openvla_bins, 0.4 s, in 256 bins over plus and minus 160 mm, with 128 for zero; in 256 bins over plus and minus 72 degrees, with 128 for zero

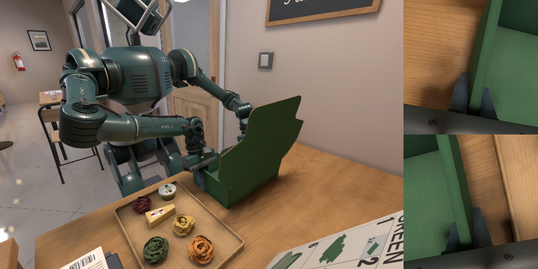R 13 176 640, 22 97 13, -79 26 -56, 9. L 225 107 775, 26 96 9, -79 27 -55, 10. Base. Camera 1235, -2 -92 -40

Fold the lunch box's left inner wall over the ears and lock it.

128 128 128 128 128 128 15 128 134 131 128 128 128 18 128 128 128
